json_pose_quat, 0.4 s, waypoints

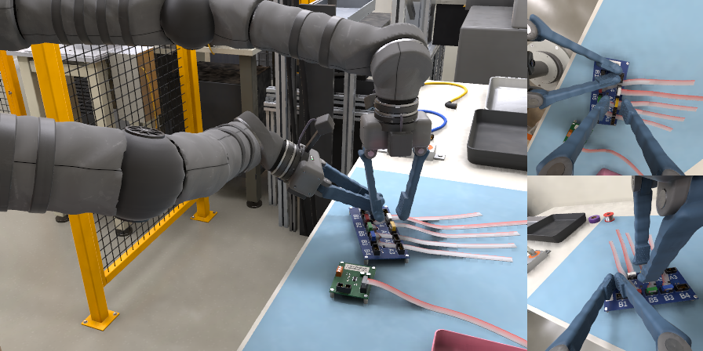R 703 162 34, 87 -2 -50, -2 -100 0, 0. L 716 104 53, 2 0 -100, 100 -2 2, 22. Camera 497 -659 505, 2 90 -44, 100 -3 -3
{"right": {"position": [0.703, 0.162, 0.034], "rotation": [0.006, 0.865, -0.011, 0.501], "gripper": 0.000}, "left": {"position": [0.716, 0.104, 0.053], "rotation": [0.009, 0.715, 0.699, 0.007], "gripper": 0.022}}

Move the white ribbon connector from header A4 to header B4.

{"right": {"position": [0.701, 0.166, 0.019]}, "left": {"position": [0.723, 0.127, 0.048], "rotation": [0.014, 0.714, 0.700, 0.015]}}
